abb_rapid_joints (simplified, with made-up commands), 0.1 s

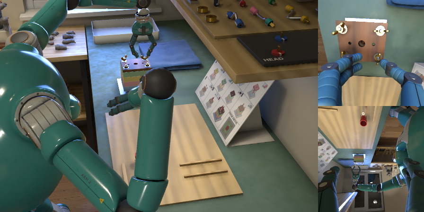R joints 41 66 39 128 131 -102 -105, 302 -243 332, 8 76 -64, -100 10 -1, 126, tips 0 -75 146, 12 74 147, -12 74 147. L joints 122 77 -103 73 -68 84 4, 573 391 181, -2 0 -100, 97 -24 -2, 35, tips 0 27 145, 12 -26 147, -12 -26 147. Torso joints 418. Base. Camera -23 -1096 877, 35 78 -52, 91 -42 0
T_ROB_R: MoveAbsJ [41.0,66.1,39.0,128.0,131.2,-101.7,-105.2], v10, fine, tool0;
T_ROB_R: g_MoveTo 126.1;
T_ROB_R: Set_thumb [0.0,-74.9,145.6];
T_ROB_R: Set_index [11.5,73.7,146.7];
T_ROB_R: Set_middle [-11.5,73.7,146.7];
T_ROB_L: MoveAbsJ [121.7,76.7,-102.9,73.4,-68.2,84.1,4.4], v10, fine, tool0;
T_ROB_L: g_MoveTo 35.5;
T_ROB_L: Set_thumb [0.0,26.9,145.4];
T_ROB_L: Set_index [11.5,-25.7,146.9];
T_ROB_L: Set_middle [-11.5,-25.7,146.6];
Set_torso [417.8];
Set_base [0.0,0.0,0.0];

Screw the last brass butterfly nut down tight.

T_ROB_R: MoveAbsJ [41.0,66.2,39.0,128.0,131.3,-101.7,-105.1], v10, fine, tool0;
T_ROB_R: Set_index [11.5,73.6,146.8];
T_ROB_R: Set_middle [-11.5,73.6,146.8];
T_ROB_L: MoveAbsJ [123.4,78.2,-105.7,73.3,-66.5,84.1,24.8], v150, fine, tool0;
T_ROB_L: g_MoveTo 36.6;
T_ROB_L: Set_thumb [0.0,27.4,145.4];
T_ROB_L: Set_index [11.5,-26.4,146.9];
T_ROB_L: Set_middle [-11.5,-26.5,146.6];
